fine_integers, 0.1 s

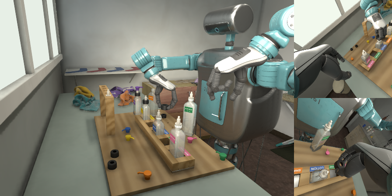R 423 60 194, 0 1 -100, -77 64 1, 25, tips 15 23 124, 24 64 126, 6 63 125. L 386 347 312, -6 -20 -98, -95 30 0, 25, tips 15 -19 124, 15 -74 125, 7 -44 74. Base. Camera 749 745 447, -32 -90 -28, -94 33 2
42258,5995,19398,-13280,28376,184,2538,1477,2310,12443,2381,6385,12569,572,6310,12488,38640,34695,31192,17538,-23965,1852,2537,1484,-1873,12414,1494,-7446,12519,658,-4373,7415,0,0,0

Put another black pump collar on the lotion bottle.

43553,3381,19898,-15608,27220,70,1047,1693,4397,11933,2204,5211,12188,552,5557,12206,38629,34686,31208,17539,-23964,1849,2514,1463,-1848,12413,1478,-7430,12493,657,-4385,7360,2,5,2
